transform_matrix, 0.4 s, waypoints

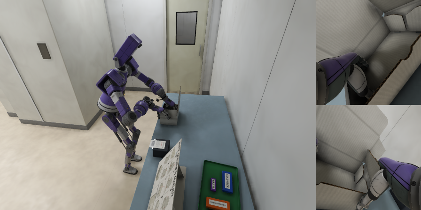R 446 -109 81, 37 -11 -92, 88 -27 39, 96, tips 15 -12 123, 20 102 125, 4 106 126, -12 107 122. L 481 101 16, 4 12 -99, -97 26 -1, 82, tips 14 1 124, 21 -96 125, 4 -94 125, -13 -94 121. Base. Camera 675 -1299 995, -19 82 -54, 98 20 -4
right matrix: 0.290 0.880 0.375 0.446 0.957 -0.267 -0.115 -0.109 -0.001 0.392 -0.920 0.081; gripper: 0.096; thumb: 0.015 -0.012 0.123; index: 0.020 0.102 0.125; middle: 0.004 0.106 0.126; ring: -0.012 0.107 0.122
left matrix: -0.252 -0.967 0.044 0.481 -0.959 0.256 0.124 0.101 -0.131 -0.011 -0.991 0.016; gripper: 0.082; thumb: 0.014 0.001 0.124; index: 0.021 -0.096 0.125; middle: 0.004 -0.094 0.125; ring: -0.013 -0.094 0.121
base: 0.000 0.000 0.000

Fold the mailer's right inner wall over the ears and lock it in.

right matrix: 0.020 0.909 0.416 0.457 1.000 -0.015 -0.017 -0.094 -0.009 0.417 -0.909 0.083; thumb: 0.015 -0.012 0.124; index: 0.021 0.108 0.123; middle: 0.004 0.107 0.126
left matrix: -0.244 -0.969 0.045 0.480 -0.960 0.248 0.130 0.103 -0.137 -0.011 -0.991 0.002; gripper: 0.067; thumb: 0.021 -0.012 0.126; index: 0.020 -0.091 0.126
